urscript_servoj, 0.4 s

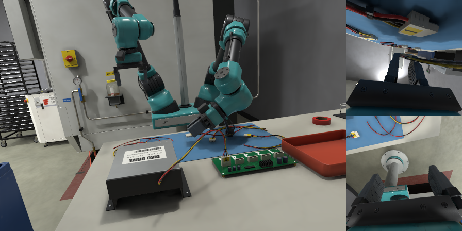R joints -9 16 111 -23 59 23, 529 -285 1081, 0 0 -100, 0 -100 0, 94. L joints -15 59 74 48 53 67, 680 -91 901, -8 -83 -55, 99 -12 3, 22. Camera 1351 -213 1142, -96 8 -26, 11 99 -11
servoj([-0.1647, 0.2795, 1.9370, -0.4072, 1.0237, 0.3957]) # right
rq_move(0) # right
servoj([-0.2659, 1.0295, 1.2842, 0.8297, 0.9275, 1.1648]) # left
rq_move(194) # left

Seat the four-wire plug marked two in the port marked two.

servoj([-0.3059, 0.9996, 1.2262, 0.5633, 0.9561, 1.1650]) # left
rq_move(254) # left
